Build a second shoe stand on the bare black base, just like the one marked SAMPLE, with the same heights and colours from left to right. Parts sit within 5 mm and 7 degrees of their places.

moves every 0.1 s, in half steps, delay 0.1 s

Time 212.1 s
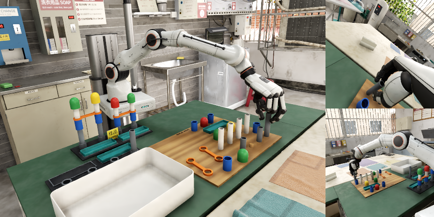C520 R606602480504600497571495430023t521541676i534586678m509586678r486557594l470556584e492519559

Rt500504500i500495500m500495500
Rt500504500i500495500
Rt500504500i500495500m500495500
R497494500t500499500i500497500m500499500
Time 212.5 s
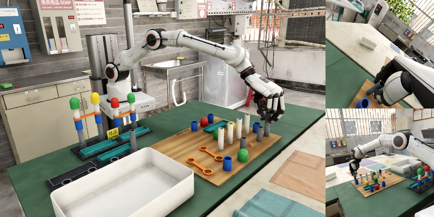C520 R606602480504600497571495430015t521545677i534580679m509581678r486557594l470556584e492519559

R496476502t500503499i499498499m500499499
R494454500t501508498i499498499m500498499r500501497l500500497
R486426498t501512497i499497498m500497498r500500496l501500496
R470412494t501510497i499496498r500500496l501501496
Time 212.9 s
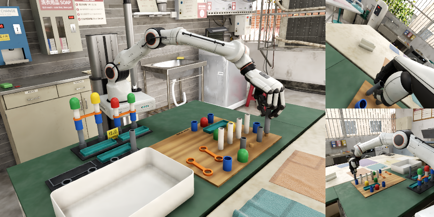C520 R605594480504600497571495430013t522546676i534580678m509581678r486557591l470556582e490516559

R446410488t501509498i499494498m500495498r500500496l501501496
R423422481r500501496
R407440474500502500500r500501496l500501497
R397454473501504501500t501509498i498493498m500498500r500501496l500501497
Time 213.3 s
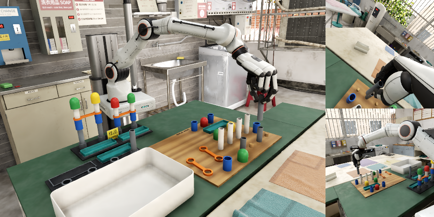C520 R594579477505600496571494430012t521547676i534581678m509578677r486557586l470557578e482507561

R391470473501504501500
R390476472501504501500r500501496l500501497
R391486471500504503500
R387490469500504503500
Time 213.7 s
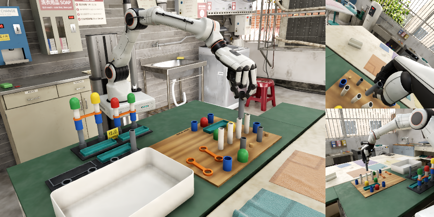C520 R568572470505600496569494428012t521547676i534581679m509579678r486558581l469559574e465492565

R388496471501504501500m500498499r499502498l500501499
R387496469501506501500
R388498471
R388498471501504501500
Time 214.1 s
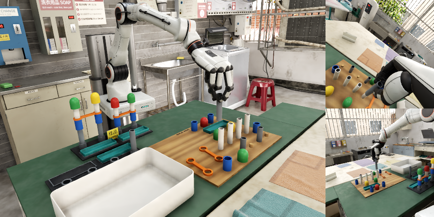C520 R544572464505600496566494425012t521547676i534581679m509579677r485560580l469560573e453485569

R390498472501506501500
R388498471500506503500
R388498471500506503500
R388498471
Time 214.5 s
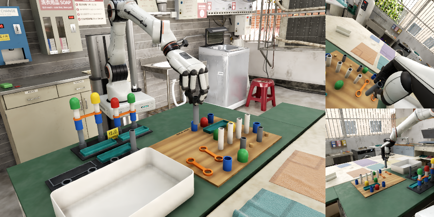C520 R520571458505600496563493423012t521547676i534581679m509579677r485560580l469560573e444482572

R388498471501504501500
R388498471501506501500
R390498472501506501500
R390498472500504503500
